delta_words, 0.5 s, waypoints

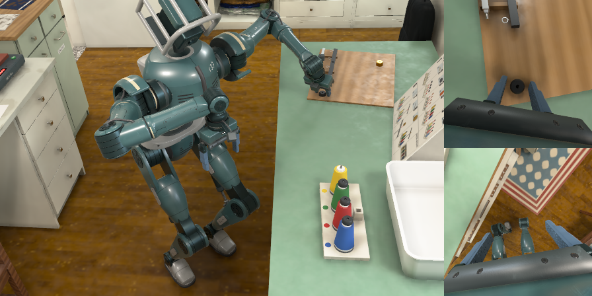R -70 958 1132, 0 100 0, -76 0 -66, 110. L 347 1144 1742, 29 87 40, 80 0 -59, 46. Base. Camera 1168, -4 63 77, 100 7 0

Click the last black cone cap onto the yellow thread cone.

R right 0 L away 1 close 46 B500500500
